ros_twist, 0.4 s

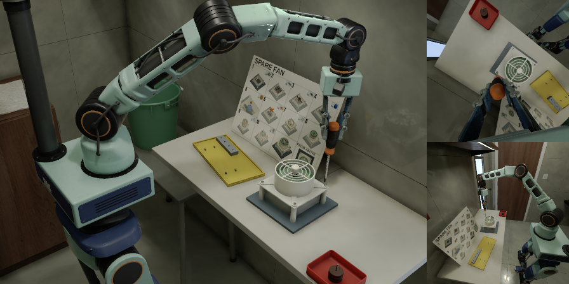R 572 -284 265, -1 0 -100, -77 63 1, 29. Base. Camera -381 -992 955, 51 67 -54, 80 -61 0

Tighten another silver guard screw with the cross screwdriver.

twist: {linear: {x: 0.000, y: -0.001, z: -0.002}, angular: {x: 0.01, y: 0.00, z: 2.10}}
gripper: {position: 0.001}
cmd_vel: {linear: {x: 0.000, y: 0.000}, angular: {z: 0.000}}
